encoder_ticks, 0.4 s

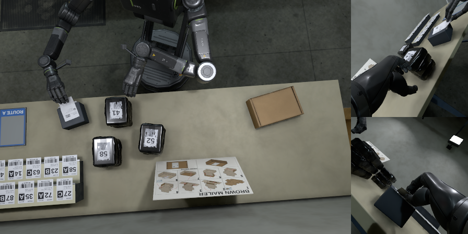R joints 34 40 -19 75 138 -41 -100, 627 -260 94, 69 54 -48, 25 45 86, 0, tips 16 41 123, 22 53 125, 4 52 125, -13 48 122, -27 51 109. L joints 79 31 -81 128 22 -93 76, 470 43 119, 37 1 -93, -91 19 -36, 50, tips 15 -14 125, 21 -79 126, 4 -79 125, -12 -79 122, -28 -81 110. Torso joints 267. Base. Camera 717 368 1339, -15 -5 -99, -31 95 0
2430,2502,1836,2898,3619,1585,912,0,16,41,123,22,53,125,4,52,125,-13,48,122,-27,51,109,2943,2404,1123,3505,2295,994,2918,50,15,-14,125,21,-79,126,4,-79,125,-12,-79,122,-28,-81,110,267,0,0,2048

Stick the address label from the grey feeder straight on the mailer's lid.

2454,2575,1843,2998,3600,1631,1036,0,16,49,121,20,47,123,4,50,124,-13,47,122,-27,50,109,2943,2404,1123,3505,2295,994,2918,50,15,-15,125,21,-80,125,4,-80,125,-12,-80,122,-28,-82,110,267,0,0,2048
